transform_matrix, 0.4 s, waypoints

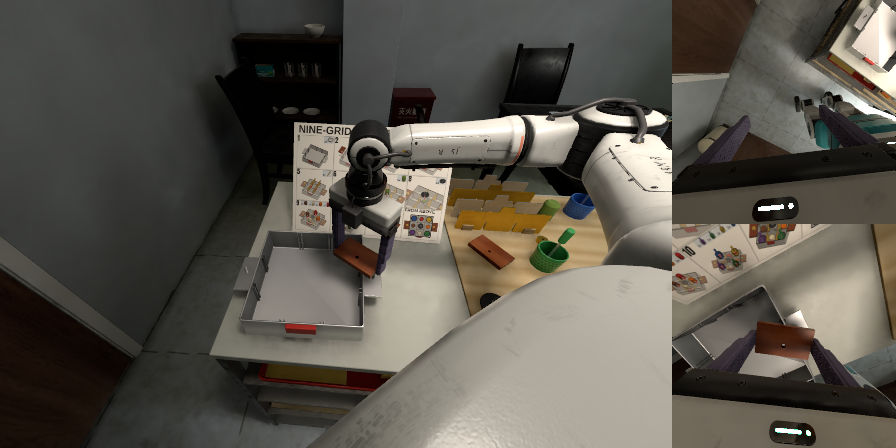R 414 -298 115, 0 0 -100, -96 -27 0, 99. L 301 322 497, 0 0 -100, 0 -100 0, 128. Base. Head -34 45. Camera 137 -46 576, 59 -40 -70, -57 -82 0
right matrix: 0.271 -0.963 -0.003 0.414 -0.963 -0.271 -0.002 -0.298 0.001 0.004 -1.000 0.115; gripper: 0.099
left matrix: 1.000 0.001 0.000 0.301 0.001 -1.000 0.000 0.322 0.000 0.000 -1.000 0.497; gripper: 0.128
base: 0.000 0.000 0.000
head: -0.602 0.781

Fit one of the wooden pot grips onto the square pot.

right matrix: 0.637 -0.771 -0.004 0.435 -0.771 -0.637 -0.001 -0.268 -0.002 0.004 -1.000 0.115; gripper: 0.086
left matrix: 1.000 0.001 0.001 0.301 0.001 -1.000 0.000 0.322 0.001 0.000 -1.000 0.497
head: -0.600 0.780
